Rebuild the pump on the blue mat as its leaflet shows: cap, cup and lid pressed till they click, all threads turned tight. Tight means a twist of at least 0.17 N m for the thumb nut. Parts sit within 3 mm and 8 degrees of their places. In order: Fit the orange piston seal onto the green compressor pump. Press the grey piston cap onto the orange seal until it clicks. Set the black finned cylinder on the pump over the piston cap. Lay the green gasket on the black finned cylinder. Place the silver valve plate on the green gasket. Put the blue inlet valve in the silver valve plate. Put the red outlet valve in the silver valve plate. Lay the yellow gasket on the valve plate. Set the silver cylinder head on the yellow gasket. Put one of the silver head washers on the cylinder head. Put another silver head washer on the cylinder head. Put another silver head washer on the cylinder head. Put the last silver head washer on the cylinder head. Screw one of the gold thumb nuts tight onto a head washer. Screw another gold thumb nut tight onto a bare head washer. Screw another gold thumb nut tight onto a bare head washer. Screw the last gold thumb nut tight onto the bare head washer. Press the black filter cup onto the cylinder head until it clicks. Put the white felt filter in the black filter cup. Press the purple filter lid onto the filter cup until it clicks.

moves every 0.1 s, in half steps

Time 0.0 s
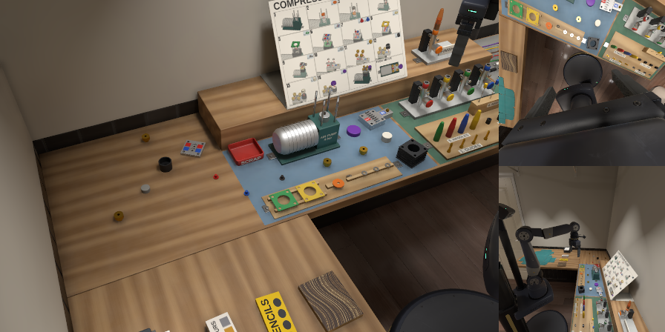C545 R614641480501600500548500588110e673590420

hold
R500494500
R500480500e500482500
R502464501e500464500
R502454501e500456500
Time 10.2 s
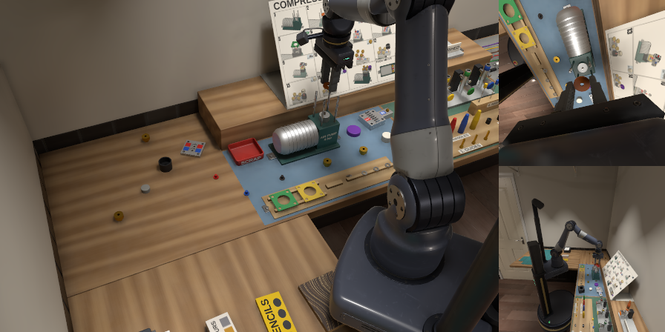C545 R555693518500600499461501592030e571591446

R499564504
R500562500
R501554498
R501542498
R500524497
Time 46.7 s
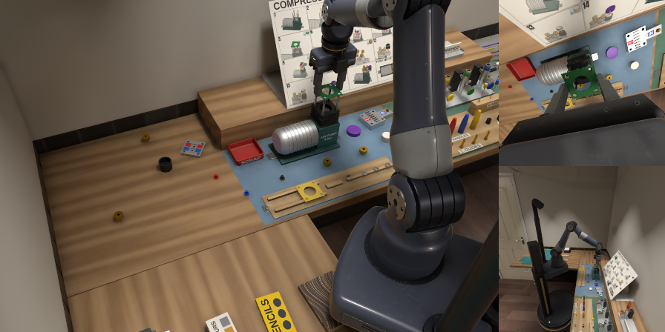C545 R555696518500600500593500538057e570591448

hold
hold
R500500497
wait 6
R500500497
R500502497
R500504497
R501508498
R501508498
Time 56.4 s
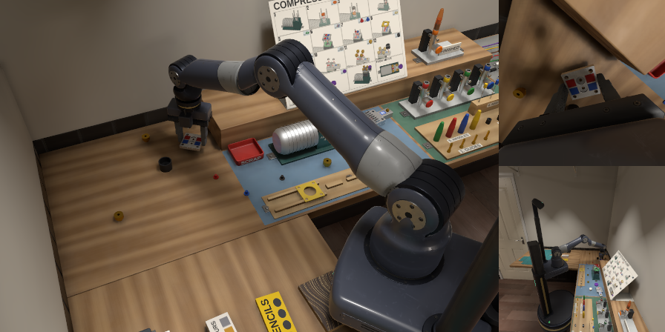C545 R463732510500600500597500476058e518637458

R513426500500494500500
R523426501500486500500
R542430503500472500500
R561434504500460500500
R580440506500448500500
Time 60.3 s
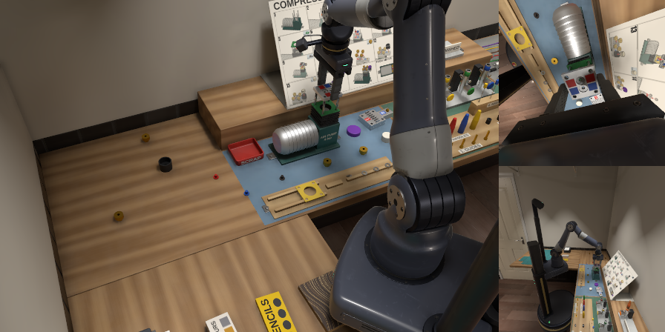C545 R555696517500600500462500593058e570591447

R500508500
R500506500
R501504498
R501500498
hold
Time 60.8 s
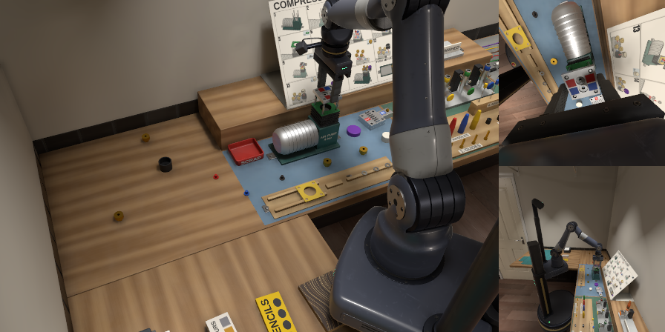C545 R555698517500600500462500593058e570592448

hold
R500512500
R500526500
R501538498
R500542497
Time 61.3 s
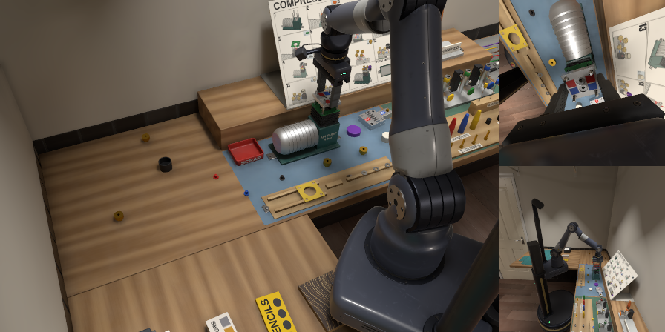C545 R555702517500600499462500593058e570593450

R498538499501500498500
R498520499
hold
R500506497499500502510
R500504497500500503509
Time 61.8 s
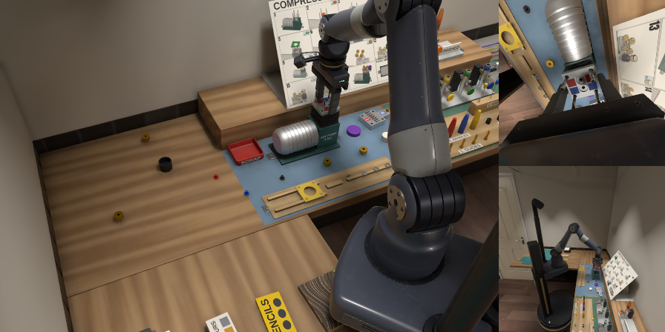C545 R555708517501600500462501592065e569595453

hold
R500498500
hold
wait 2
R501480498
R501460498
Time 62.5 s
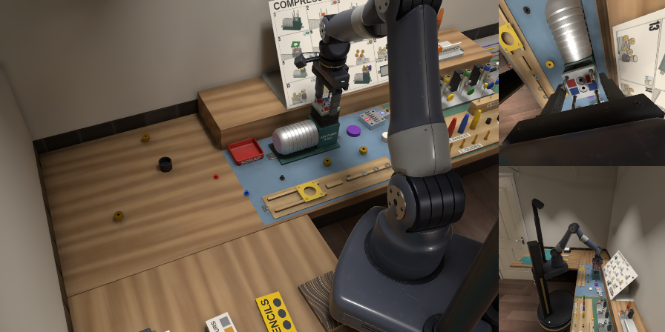C545 R555707517500600500462500593067e569595452

R501442498
R498434496
R485440483500494500500
R468452469500488500460
R448486450498482499460
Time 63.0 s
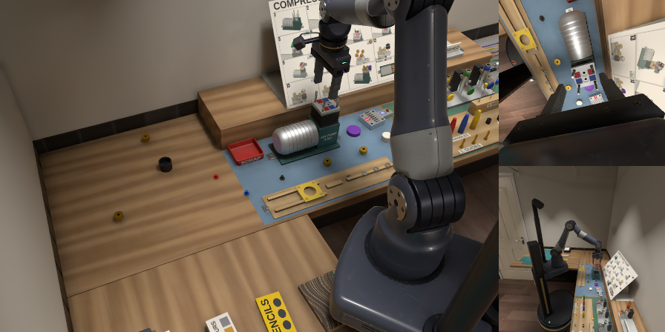C545 R552691514500600501458500591062e570589443

R435522437498476499460
R426538432500474500467
R428538431500474500500
R428540431499474502500
R429544432499474502500
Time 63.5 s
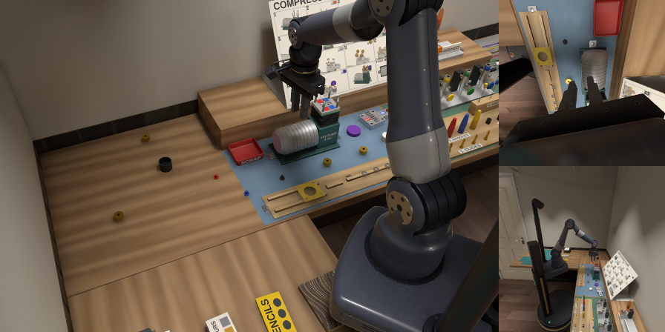C545 R532700497501600500438500578020e562588438

R431548433500474500500
R431550433500474500500
R431552436499476502500
R434552438500476503500
R434554436499476502500
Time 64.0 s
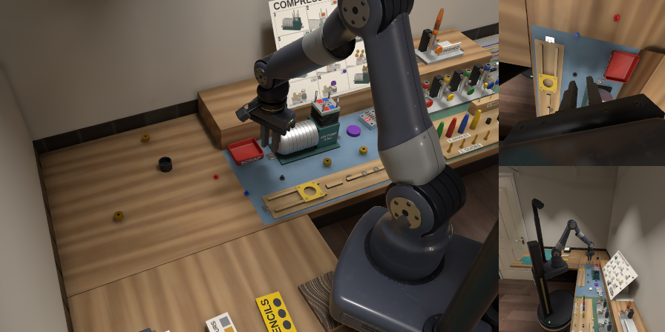C545 R513714479501600500421500562020e549591436

R434554438500478500500
R445560447500480500500
R456562459499484502500
R473554476499490502500
R490540490
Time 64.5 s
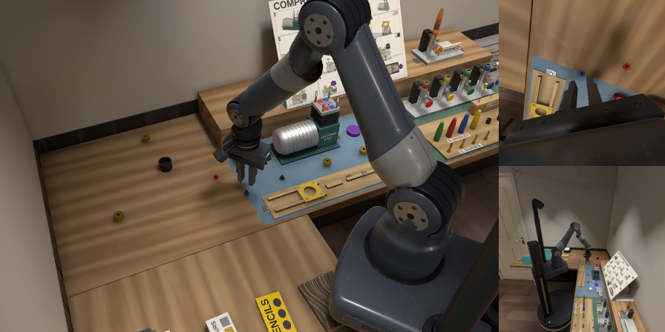C545 R500730467501600500412501548020e535600438

R500520497
hold
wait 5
R503500500
hold
hold
